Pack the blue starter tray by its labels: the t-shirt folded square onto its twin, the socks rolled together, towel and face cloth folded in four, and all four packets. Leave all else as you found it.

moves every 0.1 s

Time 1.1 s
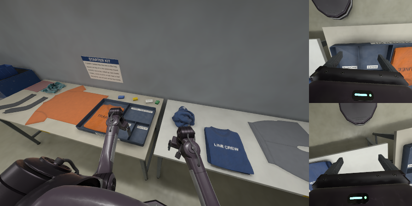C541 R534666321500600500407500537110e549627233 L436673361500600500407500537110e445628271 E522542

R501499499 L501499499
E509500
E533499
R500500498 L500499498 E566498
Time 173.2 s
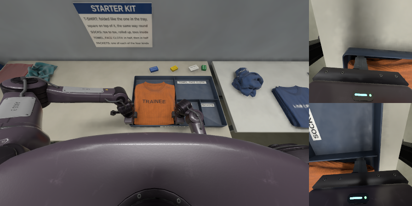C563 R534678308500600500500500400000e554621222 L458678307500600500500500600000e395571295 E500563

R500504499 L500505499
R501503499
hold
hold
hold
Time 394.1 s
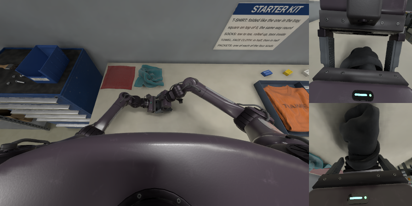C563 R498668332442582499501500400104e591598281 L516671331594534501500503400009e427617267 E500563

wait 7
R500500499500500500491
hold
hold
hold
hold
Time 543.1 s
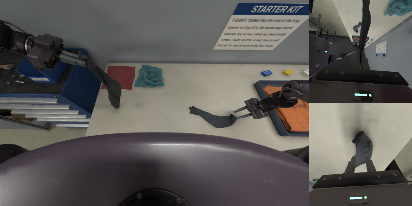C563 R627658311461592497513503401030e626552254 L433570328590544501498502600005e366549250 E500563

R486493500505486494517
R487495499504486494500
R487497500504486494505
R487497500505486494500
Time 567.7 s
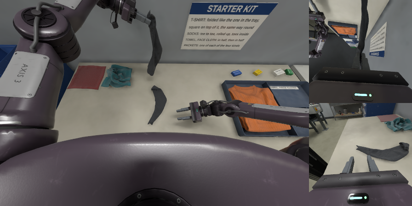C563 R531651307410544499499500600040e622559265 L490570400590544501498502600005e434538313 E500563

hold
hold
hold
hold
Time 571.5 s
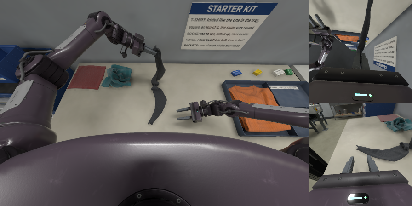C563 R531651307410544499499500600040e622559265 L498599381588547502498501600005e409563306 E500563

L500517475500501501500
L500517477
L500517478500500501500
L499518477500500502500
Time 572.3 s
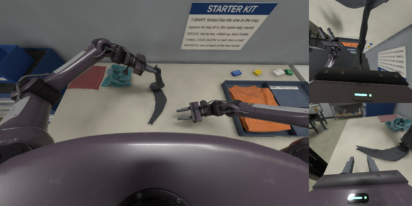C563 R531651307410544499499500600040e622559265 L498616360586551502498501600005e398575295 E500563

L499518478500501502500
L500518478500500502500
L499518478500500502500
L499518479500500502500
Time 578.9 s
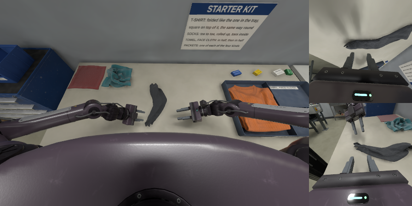C563 R531651308410544499499500600040e622559266 L478657307561577519514466593043e373576261 E500563

L497494500494485500500
L497495500494485500500
L498495500494485499500
L498495500495485499504
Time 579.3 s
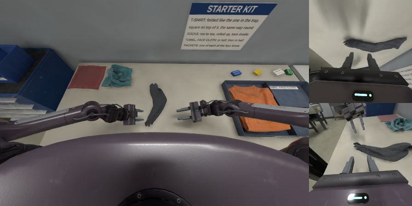C563 R531651308410544499499500600040e622559266 L477655308557578526492474596047e373575259 E500563

L498496500495485500500
L497496500494485500500e501499503
L498496500494486500500
L498497501494486500504
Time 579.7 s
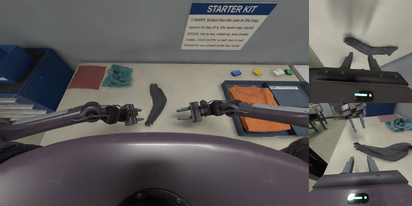C563 R531651308410544499499500600040e622559266 L476653308550581531471483594051e373575260 E500563

L499497500494485500500
L499497499494485500500
L499497500495485500500
L498497500495486500504
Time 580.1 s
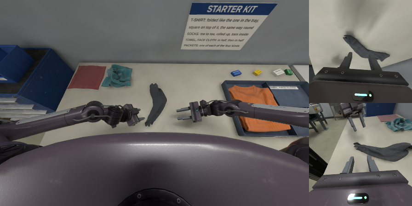C563 R531651308410544499499500600040e622559266 L476652309543584534450491586055e374577261 E500563

L499498500494486500500
L499498500494485499500
L499498500494485499500
L499499499494485500505
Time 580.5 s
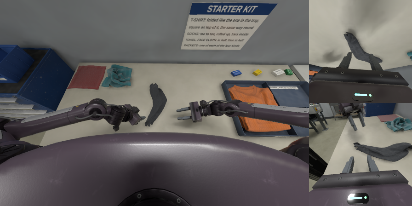C563 R531651308410544499499500600040e622559266 L475652309536586535432499573059e376579263 E500563

L499499500494485500500
L500499500494486500500
L499499500495489500500
L499499500497492500500
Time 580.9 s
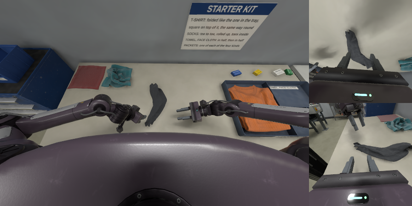C563 R531651308410544499499500600040e622559266 L475651309530589534420504560060e379583267 E500563

L499500499499495500500
hold
hold
hold
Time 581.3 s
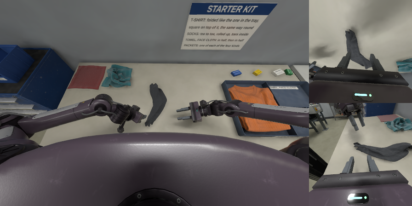C563 R531651308410544499499500600040e622559266 L475651309528589535417505556060e380584267 E500563

L506501500497500502500
L512504501494499504508e525514528
L517507504491497506500e538517539
L520510505489496508513e547514544
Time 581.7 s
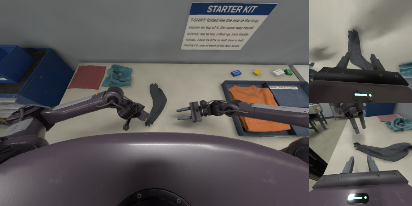C563 R531651308410544499499500600040e623559266 L481654311522594526415505553070e389589277 E500563

L521512504488496509500e550506545
L519514503488496509505e546498540
L515516502488496509500e542492535
L512518502489496508500e537487530
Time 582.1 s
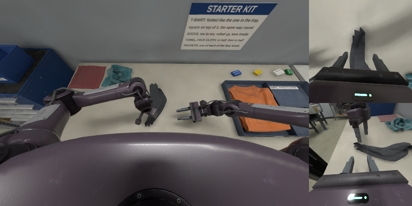C563 R531651307410544499499500600040e622559266 L489661312508599509412503547078e409589295 E500563

L510521502492497506500e531485524
L509524502495499504500e525488517
L506527502496500503500e522490513
L503528501497500503500e519493510
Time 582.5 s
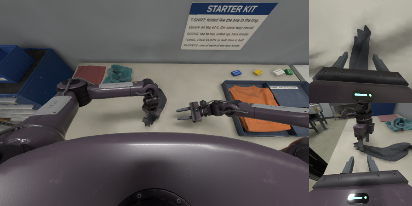C563 R531651307410544499499500600040e622559266 L492671313501600501411501545078e421584303 E500563

L501523500e513499504
L500516499e506503500
L499508499
hold
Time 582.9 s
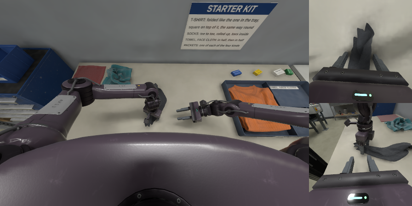C563 R531651307410544499499500600040e622559266 L493678314500600500411500545078e424584304 E500563

hold
hold
L500501499500500500488
L500502499500500500468
hold
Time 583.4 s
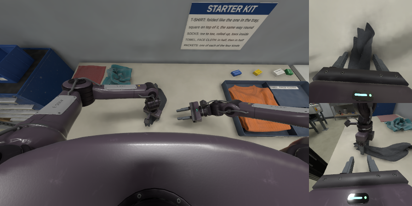C563 R531651308410544499499500600040e622559266 L493679314500600500411500545076e424584304 E500563

hold
hold
hold
hold
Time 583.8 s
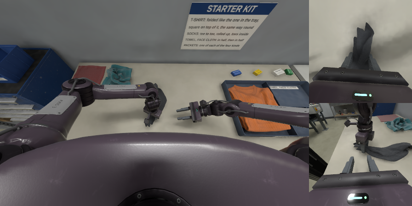C563 R531651308410544499499500600040e622559266 L493679314500600500411500546046e424584304 E500563

L498500499500500500479
hold
hold
hold
hold
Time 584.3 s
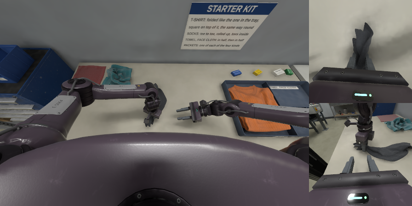C563 R531651308410544499499500600040e622559266 L493679314500600500411500546025e424584304 E500563

hold
L499500499500500500495
hold
hold
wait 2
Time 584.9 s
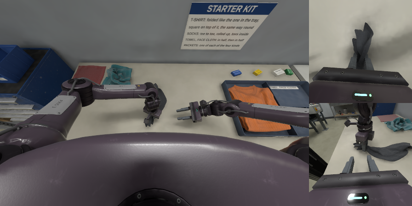C563 R531651308410544499499500600040e622559266 L493679314500600500411500546020e424584304 E500563

L499500499500500500489
hold
L499500499500500500497
hold
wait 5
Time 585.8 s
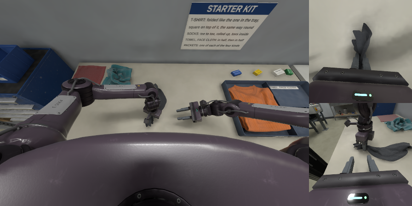C563 R531651308410544499499500600040e622559266 L493679314500600500411500546008e424584304 E500563

R495499496503502501500 L499496499498500501500
R491498493506503503508 L499492499496500502500
R486497491510505504500 L499487499494500503500e512489508
R483496491513507505500 L498485499491500505500e517482511
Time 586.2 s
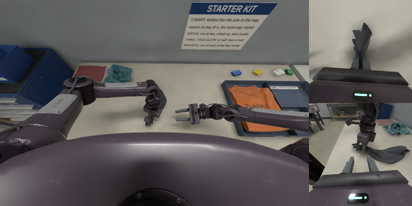C563 R527651305409540506503491600040e623560263 L493676314497600494411500546008e427582305 E500563

R481496492513506505500 L497484500489499506500e519481511
R480497495512505504514 L496485499488498506500e521482510
R479497497512504503500 L495486499487496506500e522483509
R479498497512503502500 L495485499486495506500e524484507
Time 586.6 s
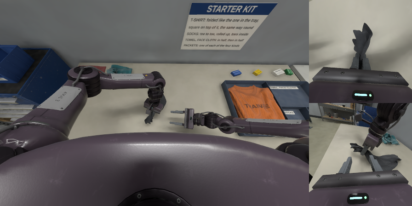C563 R519649303407531521512473596054e622564264 L491670314489596476410500543008e435574310 E500563

R478498497512502502500 L495486499485495506500e527483506
R477498497511503502505 L494486498485495506500e530480505
R477498498511503501500 L494487498486495506500e534480504
R478498498511503501500 L494487499486495506500e537482500
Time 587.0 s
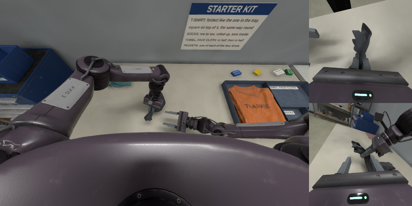C563 R511649302407525528516460590059e618571267 L489665313484589457407501536008e447566312 E500563

R482499498509502501500e490514511 L494490499488496505500e533489496
R487499499507501501500 L496492499492497503500e526493496
R492499499 L497495499
L498498498499500501500
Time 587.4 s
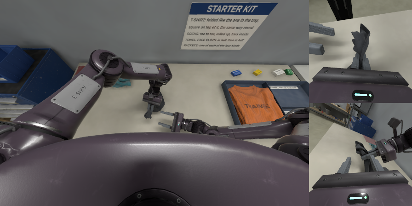C563 R503649302408520533519449584059e615576271 L487661314481580443405500531008e456561311 E500563

hold
hold
hold
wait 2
R498500500 L498500498
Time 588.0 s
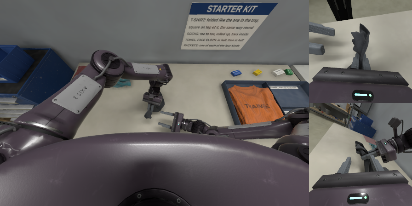C563 R504649302408520533519449584059e615576271 L488661314480580443405499532008e457562311 E500563

hold
L498499498
hold
hold
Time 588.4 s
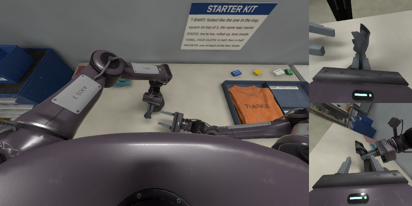C563 R503649302408520533519449584059e615576271 L487661314481580443405500532008e457562311 E500563

hold
hold
R495500498502503501500
R491501497503506501493
R486502497504508502500e487519506
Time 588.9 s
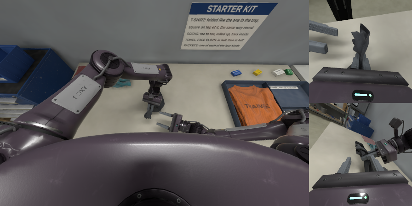C563 R501649302410518539525447581059e614579271 L487661314480580443405499532008e457562311 E500563

R482502498505510503487e477523518
R481503498505512503500e467526527
R482503499505512502500e462525528
R482502500504507501500e469519519
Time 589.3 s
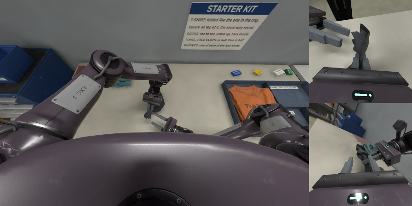C563 R493651301416511554539443572046e601589280 L487661314481580443405500532008e457562311 E500563

R482501502502503501500e480512510
R483502505
R483502509e491506502
R483501511e495506499
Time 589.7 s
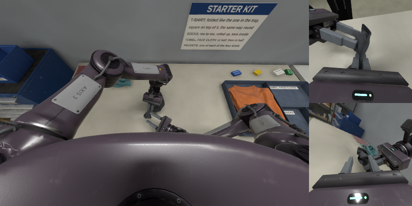C563 R486652305417510555541442571046e594594283 L487661314480580443405499532008e457562311 E500563

R484501513e494505501
R486501511
R490500508
R495500504
